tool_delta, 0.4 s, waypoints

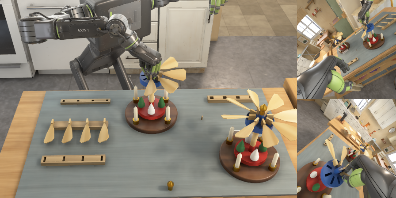R 11 782 1009, 3 99 -13, 99 -5 -14, 0, tips 16 40 124, 18 55 125, 7 45 62, -10 43 56, -22 42 51. L 267 698 1360, 0 100 0, -7 0 100, 32, tips 15 -23 124, 24 -71 125, 6 -70 126, -10 -40 66, -21 -39 60. Base. Camera 1008, 0 66 75, 100 0 0

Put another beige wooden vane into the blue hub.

R501503502499501488500t505523490i503478489m500500500r500499500l501500500 L500501500500500500501t500500500i500499500m500499500r500500500l499500500 B500500500
